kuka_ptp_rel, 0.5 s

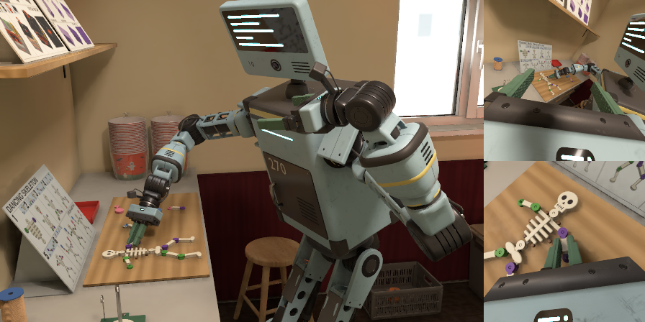R joints 83 67 -98 106 -127 21 23, 512 -294 846, 56 40 -72, 58 -81 0, 13. L joints 44 69 28 113 -39 78 -9, 334 336 1354, 30 -94 -16, -90 -33 27, 110. Torso joints 470. Base. Camera 868 1187 1528, -44 -86 -27, -89 46 -2

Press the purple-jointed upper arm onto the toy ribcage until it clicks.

R: PTP_REL {A1 0.07, A2 0.66, A3 0.06, A4 0.60, A5 0.28, A6 -0.55, A7 -0.47}
R: GRIP(11.7)
L: PTP_REL {A1 -0.13, A2 -0.11, A3 0.23, A4 0.05, A5 -0.04, A6 0.10, A7 0.08}
